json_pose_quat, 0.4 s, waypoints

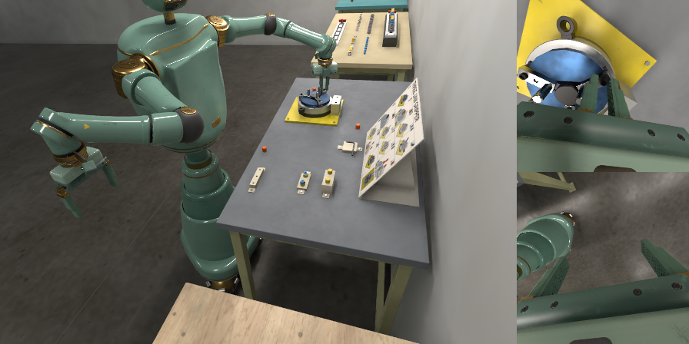R 162 -579 274, 0 0 -100, 0 -100 0, 110. L 432 530 103, -1 0 -100, 88 47 0, 15. Base. Camera 855 -909 805, -40 67 -63, 89 44 -10
{"right": {"position": [0.162, -0.579, 0.274], "rotation": [0.000, 1.000, 0.000, 0.000], "gripper": 0.110}, "left": {"position": [0.432, 0.530, 0.103], "rotation": [0.002, -0.513, -0.858, 0.001], "gripper": 0.015}, "base": [0.000, 0.000, 0.000]}

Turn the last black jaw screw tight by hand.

{"right": {"position": [0.162, -0.580, 0.274]}, "left": {"rotation": [0.003, -0.563, -0.826, 0.001], "gripper": 0.000}}
